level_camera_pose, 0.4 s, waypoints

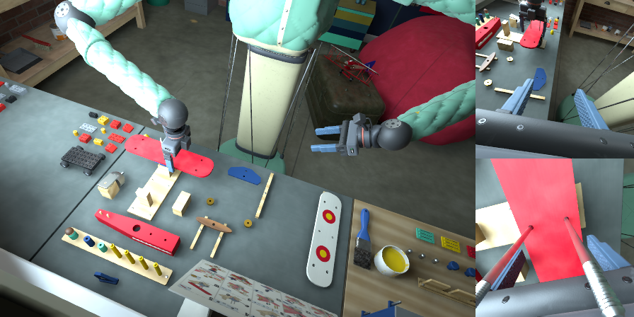R -144 760 590, 0 100 0, 35 0 94, 101. L 306 603 568, -81 50 30, 35 0 94, 68. Base. Camera 854, 7 78 62, 100 -9 0
R464690398500600500535500594101 L577651392419550530535500594068 B500500500

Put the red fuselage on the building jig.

R467682382499600500535500594101
